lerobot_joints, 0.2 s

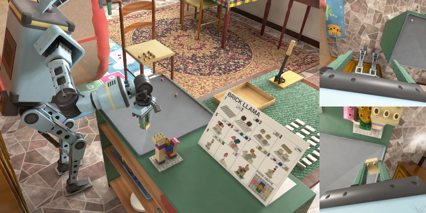R joints -29 69 68 90 77 -102 46, 262 -702 154, 0 0 -100, -91 -41 0, 30. L joints 133 10 -69 85 108 -115 82, 431 17 417, 0 0 -100, 0 -100 0, 110. Torso joints 432. Base. Camera -220 -1573 1036, 43 66 -62, 84 -54 0
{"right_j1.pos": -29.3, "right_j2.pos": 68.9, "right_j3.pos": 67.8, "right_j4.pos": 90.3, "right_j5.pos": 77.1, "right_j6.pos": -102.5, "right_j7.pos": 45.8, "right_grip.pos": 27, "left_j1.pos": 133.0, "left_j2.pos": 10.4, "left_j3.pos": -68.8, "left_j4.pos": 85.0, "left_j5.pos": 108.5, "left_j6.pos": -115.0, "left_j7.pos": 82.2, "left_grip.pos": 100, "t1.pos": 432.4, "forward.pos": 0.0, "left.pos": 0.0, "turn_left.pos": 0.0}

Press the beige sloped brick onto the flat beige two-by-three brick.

{"right_j1.pos": -29.1, "right_j2.pos": 70.8, "right_j3.pos": 69.3, "right_j4.pos": 86.4, "right_j5.pos": 77.1, "right_j6.pos": -103.6, "right_j7.pos": 34.0, "right_grip.pos": 0, "left_j1.pos": 132.9, "left_j2.pos": 10.4, "left_j3.pos": -68.8, "left_j4.pos": 85.0, "left_j5.pos": 108.4, "left_j6.pos": -115.0, "left_j7.pos": 82.2, "left_grip.pos": 100, "t1.pos": 432.4, "forward.pos": 0.0, "left.pos": 0.1, "turn_left.pos": 0.0}
